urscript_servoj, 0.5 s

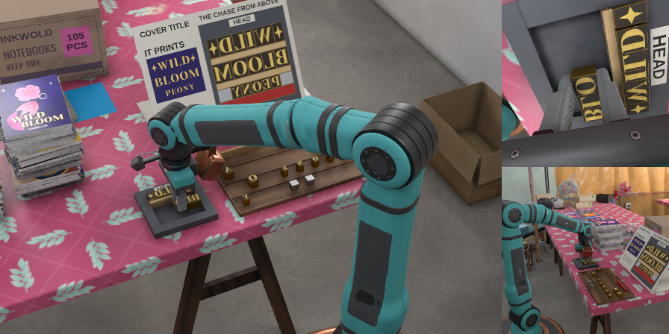R joints -31 -6 122 0 64 120, 491 255 34, 0 0 -100, 100 2 0, 25. Camera -857 647 1378, 69 -29 -66, -40 -92 -1
servoj([-0.5338, -0.1028, 2.1226, 0.0014, 1.1201, 2.0877])
rq_move(197)

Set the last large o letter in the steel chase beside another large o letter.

servoj([-0.5335, -0.1040, 2.1261, -0.0034, 1.1117, 2.0896])
rq_move(163)
